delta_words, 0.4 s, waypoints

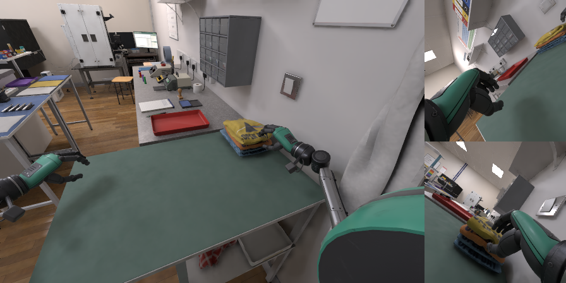R 222 393 581, -41 63 66, -34 -78 53, 34, tips 15 22 124, 21 71 125, 4 72 125, -12 72 122, -27 74 109. L -425 411 414, 29 71 64, -29 71 -64, 30, tips 15 -24 124, 21 -69 126, 4 -69 126, -13 -70 121, -28 -71 109. Base. Head -28 32. Camera 1392, 1 57 82, 100 -3 0

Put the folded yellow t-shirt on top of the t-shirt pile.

R left 1 up 20 near 28 tipnear 3 cw 2 tipright 2 open 5t500497500i500503500m500503500r500503500l500504500 L right 0 open 1t500500501l500500500 B500500500 E501500
